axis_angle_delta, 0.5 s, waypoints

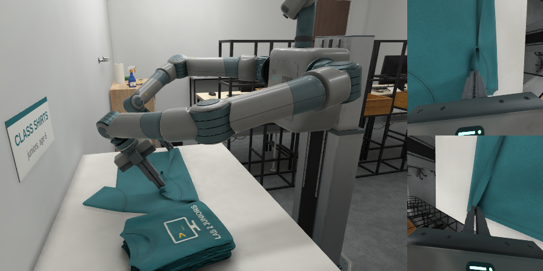R 533 -261 33, -56 1 -83, 83 0 -56, 5. L 614 83 34, -52 0 -85, -85 0 52, 3. Base. Camera 680 928 489, -24 -92 -32, -97 25 0

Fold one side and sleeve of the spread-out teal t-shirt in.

right position: 0.0 0.0 -0.1; gripper: 0.7
left position: -0.9 0.0 0.1; rotation: 0.58 0.81 -0.09 0.1; gripper: 0.1
base: 0.0 0.0 0.0
